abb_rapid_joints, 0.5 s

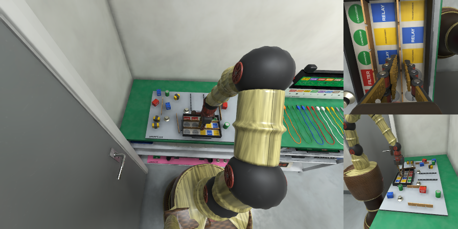R joints 13 6 38 111 -1 24 89, 442 -99 901, 0 -1 -100, -98 21 0, 14. Torso joints 258. Base. Camera 46 179 1736, 53 -9 -84, -16 -99 0
MoveAbsJ [13.5,6.5,38.4,110.9,-0.7,24.1,89.4], vmax, fine, tool0;
g_MoveTo 14.0;
Set_torso [257.6];
Set_base [0.0,0.0,0.0];

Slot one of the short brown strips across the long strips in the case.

MoveAbsJ [14.5,3.7,35.9,111.3,-0.6,28.7,92.7], vmax, fine, tool0;
Set_base [0.0,-0.1,0.0];
